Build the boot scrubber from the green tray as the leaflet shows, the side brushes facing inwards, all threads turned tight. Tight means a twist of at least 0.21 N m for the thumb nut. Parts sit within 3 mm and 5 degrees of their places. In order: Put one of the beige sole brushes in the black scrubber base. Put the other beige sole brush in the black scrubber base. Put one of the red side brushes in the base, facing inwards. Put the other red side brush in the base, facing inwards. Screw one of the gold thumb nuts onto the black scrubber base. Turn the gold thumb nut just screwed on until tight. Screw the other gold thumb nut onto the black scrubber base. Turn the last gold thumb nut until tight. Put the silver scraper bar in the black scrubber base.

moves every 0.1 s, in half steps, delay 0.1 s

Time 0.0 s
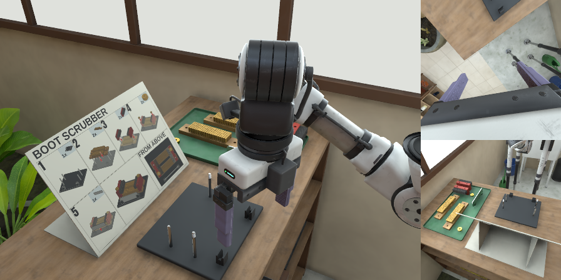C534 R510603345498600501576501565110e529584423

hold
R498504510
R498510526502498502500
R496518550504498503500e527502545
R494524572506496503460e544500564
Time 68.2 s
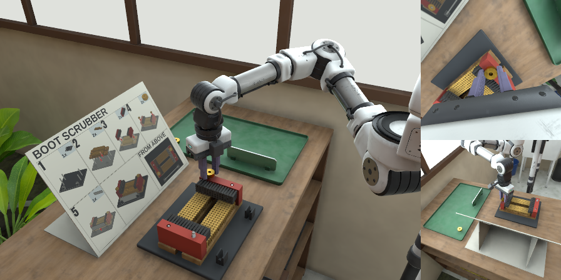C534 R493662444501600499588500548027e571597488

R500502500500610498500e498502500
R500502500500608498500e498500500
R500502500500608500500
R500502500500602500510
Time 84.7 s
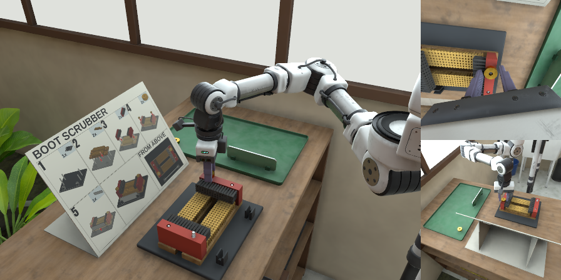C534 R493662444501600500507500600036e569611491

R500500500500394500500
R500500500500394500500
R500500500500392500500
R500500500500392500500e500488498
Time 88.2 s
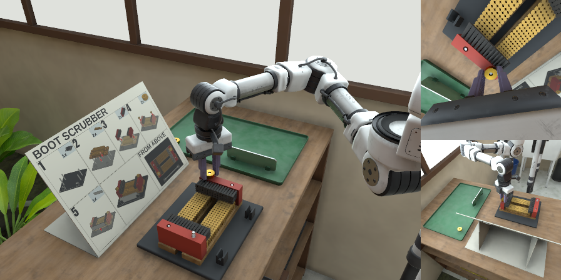C534 R493662444501600499408501461027e570609491

R500500500500608500500
R500500500500608500500
R500500500500608498500
R500500500500608498500
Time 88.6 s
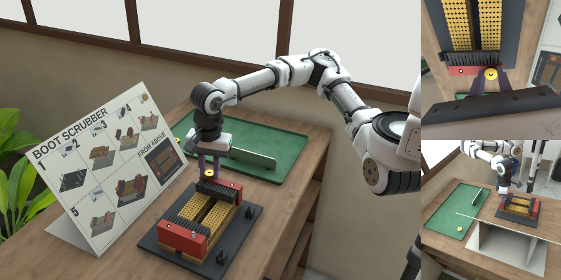C534 R493662444501600499407501537027e571603490

R500500500500606500500
R502500500500606500500e501488496
R502500500500608498500e500494498
R502500500500608498500e498494498
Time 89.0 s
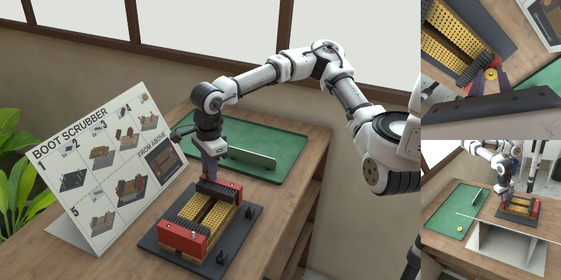C534 R493663444501600499460501592027e571598488

R502500500500608498500e498506502
R502500498500608500500
R502500498500606498500e498502500
R502500498500606498500e496508501
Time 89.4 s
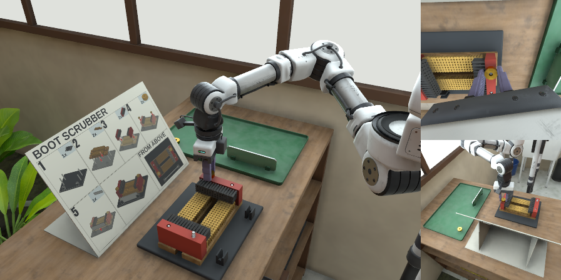C534 R493663444501600499537500593027e571597488

R502500498500608498500
R500500498500608500500e498500500
R500500498500606500500e498508502
R500500498500606498500
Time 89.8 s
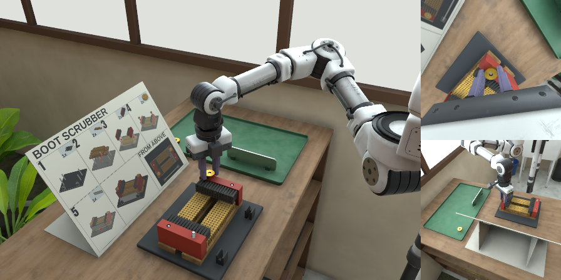C534 R493663444501600500592500539027e571597488

R500500498500608498500e498504502
R500500498500608500500e498508502
R500500498500600500510
R500500498500564500509
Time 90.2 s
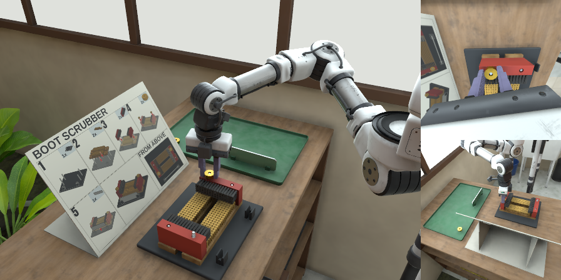C534 R493663444501600500593499463027e571598488

R500500498500524500500
hold
R498500500500492500500
R498500500500456500500
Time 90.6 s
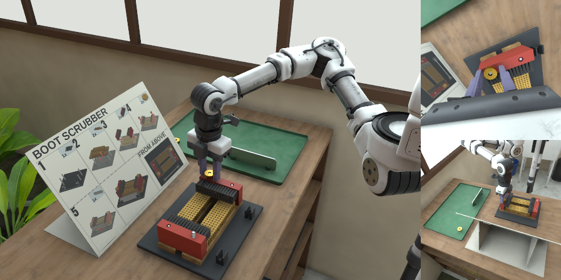C534 R493663444501600500579499438036e571595487

R500500500500416500500
R502500502500396500500
R500500502498394500500e496538511
R500500500500394500500
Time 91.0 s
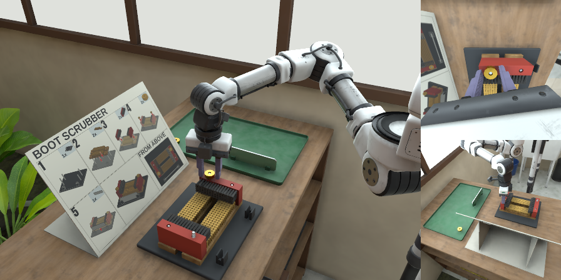C534 R493663444501600500599499484036e571599488

R500502500500392500500
R500500500500392500500
R500500500500392500500
R500500500500394500500
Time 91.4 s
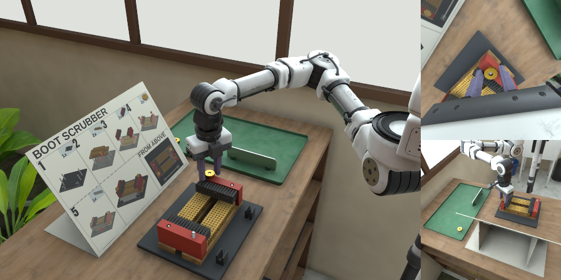C534 R493663444501600500581499558036e570606490

R500500500500394500500e495530505
R500500500500392500500
R502502500500392500500
R500500500500392500500
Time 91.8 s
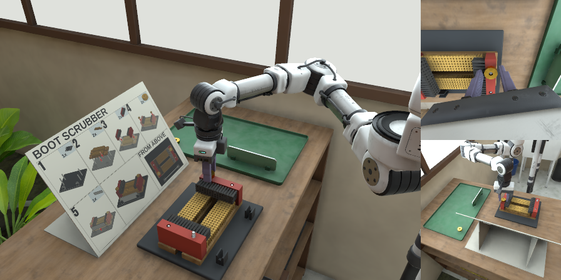C534 R493663444501600500516500599036e569612491

R500500500498394500500
R500500500498394500500
R500500500500392500500
R500500500500392500500e500488498
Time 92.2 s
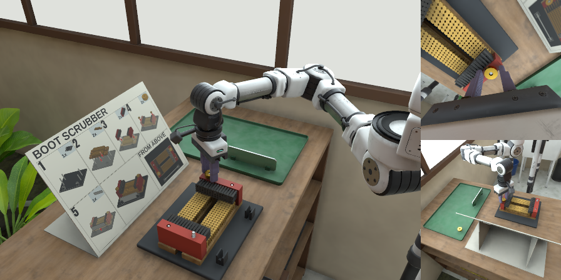C534 R493663444501600499442501581036e568616492

R500500500500392500500
R500500500500394500500
R500500500498392500500
R500500500498392500500e502498500
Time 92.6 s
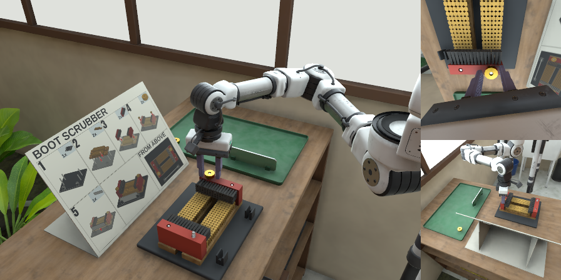C534 R493663444501600500401501516036e568616491

R500500500500392500500e502482498
R500500500500394500500
R500500500500394500500
R500500500498392500500
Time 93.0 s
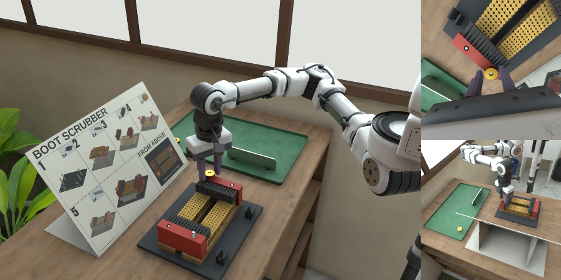C534 R493663444501600500419501442036e568615491

R500500500500392500500e500488498
R500500500500392500500e502482498
R500500500500400500500
R500500500498436500500
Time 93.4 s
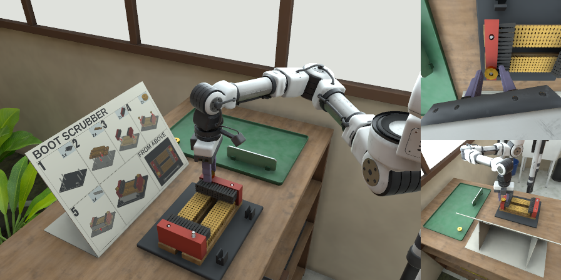C534 R493663444501600500484500401036e568615491

hold
hold
R500500500500500500464
hold
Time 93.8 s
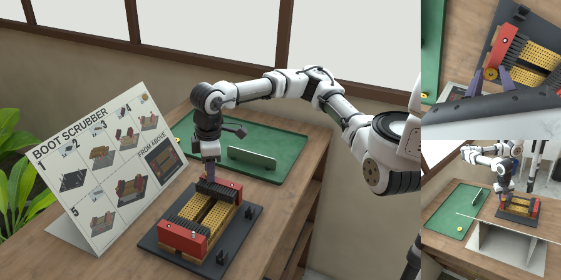C534 R493663444501600499512499401036e568617492

hold
hold
hold
hold
R500500500502544500500
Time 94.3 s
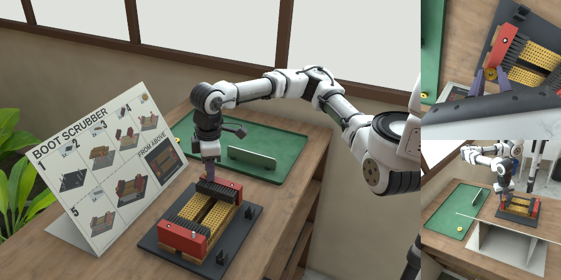C534 R493663444501600499512499401027e568617492

R500500500502586500500
R500500500502604500500
R500500500502606500500
R500500500502606500500
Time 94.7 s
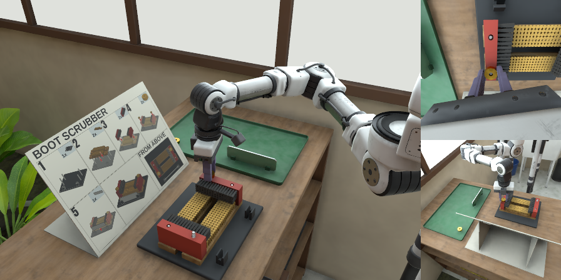C534 R493663444501600499464500407027e569614491

R500500500502606500500
R500500500500606500500
R500500500500606500500
R500500500500606498500
